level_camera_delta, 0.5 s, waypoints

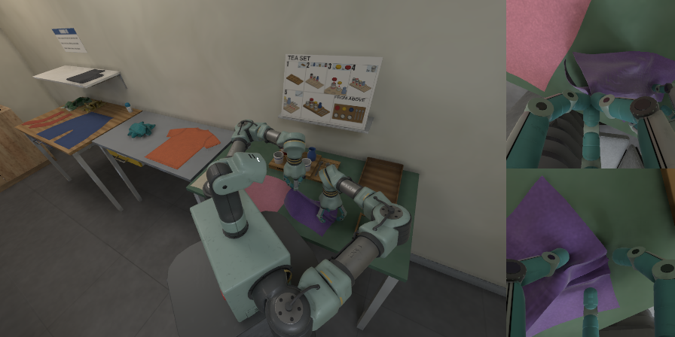R 236 865 614, 7 100 -4, -2 -4 -100, 56, tips 0 -36 146, 31 18 146, -31 18 147. L 92 748 700, 0 100 0, 87 0 48, 0, tips 0 8 143, 6 -4 142, -4 -1 140. Base. Camera 892, -8 66 75, 99 13 0

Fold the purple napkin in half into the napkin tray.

R500511500500500500486t500507498i490495497m510494497 L500500500500500500526t500477484i473517475m524513479 B500500500
